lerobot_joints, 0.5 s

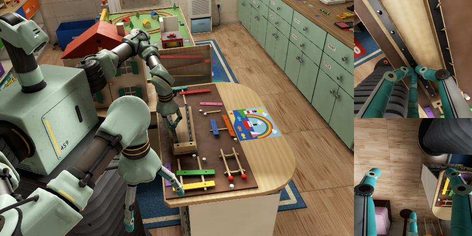R joints 103 36 -77 111 -121 132 120, 427 -148 298, 0 0 -100, 0 100 0, 142, tips 0 -82 147, 71 41 147, -71 41 147. L joints 102 94 -123 142 -140 95 53, 246 409 56, 2 7 -100, 86 50 6, 2, tips 0 14 146, 5 -3 146, -6 -3 146. Torso joints 339. Base. Camera 701 -541 863, -33 74 -59, 93 35 -7
{"right_j1.pos": 103.2, "right_j2.pos": 35.5, "right_j3.pos": -77.2, "right_j4.pos": 110.9, "right_j5.pos": -120.8, "right_j6.pos": 132.4, "right_j7.pos": 120.4, "right_grip.pos": 100, "right_thumb_x.pos": 0.0, "right_thumb_y.pos": -81.8, "right_thumb_z.pos": 146.7, "right_index_x.pos": 70.7, "right_index_y.pos": 40.8, "right_index_z.pos": 146.7, "right_middle_x.pos": -70.7, "right_middle_y.pos": 40.8, "right_middle_z.pos": 146.7, "left_j1.pos": 101.7, "left_j2.pos": 93.6, "left_j3.pos": -123.5, "left_j4.pos": 142.3, "left_j5.pos": -140.5, "left_j6.pos": 95.2, "left_j7.pos": 53.1, "left_grip.pos": 1, "left_thumb_x.pos": 0.0, "left_thumb_y.pos": 14.4, "left_thumb_z.pos": 146.3, "left_index_x.pos": 4.7, "left_index_y.pos": -3.1, "left_index_z.pos": 146.0, "left_middle_x.pos": -6.1, "left_middle_y.pos": -3.2, "left_middle_z.pos": 145.7, "t1.pos": 339.1, "forward.pos": 0.0, "left.pos": 0.0, "turn_left.pos": 0.0}

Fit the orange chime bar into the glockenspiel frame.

{"right_j1.pos": 103.2, "right_j2.pos": 35.5, "right_j3.pos": -77.3, "right_j4.pos": 110.8, "right_j5.pos": -120.8, "right_j6.pos": 132.4, "right_j7.pos": 120.3, "right_grip.pos": 100, "right_thumb_x.pos": 0.0, "right_thumb_y.pos": -81.8, "right_thumb_z.pos": 146.7, "right_index_x.pos": 70.7, "right_index_y.pos": 40.8, "right_index_z.pos": 146.8, "right_middle_x.pos": -70.7, "right_middle_y.pos": 40.8, "right_middle_z.pos": 146.8, "left_j1.pos": 105.4, "left_j2.pos": 90.7, "left_j3.pos": -116.6, "left_j4.pos": 132.3, "left_j5.pos": -130.6, "left_j6.pos": 101.1, "left_j7.pos": 41.2, "left_grip.pos": 24, "left_thumb_x.pos": 0.0, "left_thumb_y.pos": 25.3, "left_thumb_z.pos": 147.2, "left_index_x.pos": 21.6, "left_index_y.pos": -13.1, "left_index_z.pos": 146.4, "left_middle_x.pos": -20.7, "left_middle_y.pos": -12.3, "left_middle_z.pos": 146.6, "t1.pos": 339.1, "forward.pos": 0.0, "left.pos": 0.0, "turn_left.pos": 0.0}
